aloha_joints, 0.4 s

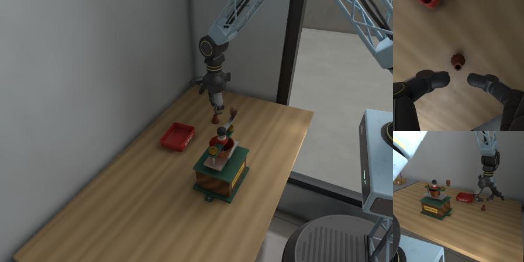R joints 11 38 -6 103 6 38 35, 700 -175 73, 0 0 -100, 57 -82 0, 27, tips 0 -26 157, 30 125 157, 0 24 160, -30 125 157. Torso joints 481. Camera 366 763 767, 32 -70 -63, -93 -37 -6
[0.189, 0.671, -0.104, 1.805, 0.108, 0.668, 0.603, 0.18, 0.000, -0.026, 0.157, 0.030, 0.125, 0.157, 0.000, 0.024, 0.160, -0.030, 0.125, 0.157, 0.481]

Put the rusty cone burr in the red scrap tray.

[0.190, 0.687, -0.103, 1.808, 0.110, 0.648, 0.601, 0.14, 0.000, -0.024, 0.158, 0.030, 0.125, 0.157, 0.000, 0.021, 0.160, -0.030, 0.124, 0.157, 0.481]
